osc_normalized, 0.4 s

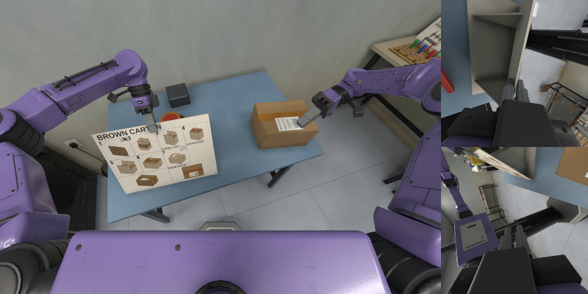R 479 -283 296, -46 77 -44, 22 -38 -90, 10. L 486 251 253, -51 -13 -85, -83 -20 53, 10. Base. Head 0 60. Camera 117 1 757, 50 0 -87, 0 -100 0

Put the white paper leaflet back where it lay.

[0.000, 0.000, 0.000, 0.000, 0.000, 0.000, 0.78, -0.002, -0.002, -0.004, 0.001, 0.001, 0.000, -0.11, 0.000, 0.000, 0.000, 0.000, 0.000]
